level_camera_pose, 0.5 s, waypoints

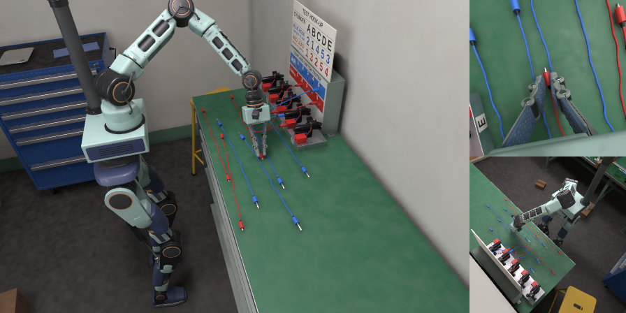R 52 880 1086, 8 94 -34, -97 0 -24, 12. Base. Camera 1772, -4 64 77, 100 6 0
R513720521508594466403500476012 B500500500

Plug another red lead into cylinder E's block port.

R518711522520594472418500443000
